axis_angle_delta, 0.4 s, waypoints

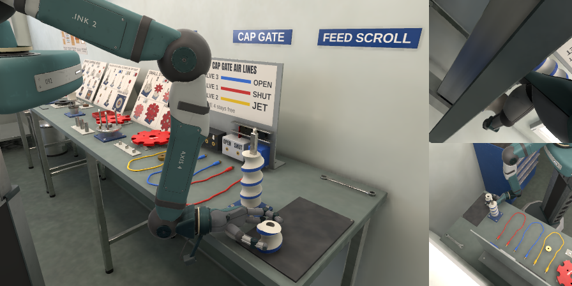R 562 -30 855, 80 -60 -3, 60 80 -1, 77, tips 15 1 124, 24 93 126, 6 93 126. Camera 390 -533 1268, 9 93 -36, 100 -9 1

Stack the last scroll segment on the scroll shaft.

position: -0.2 -0.4 3.6; rotation: 0.17 0.98 -0.08 10.5; thumb: 0.0 0.0 0.0; index: 0.0 0.0 0.0; middle: 0.0 0.0 0.0
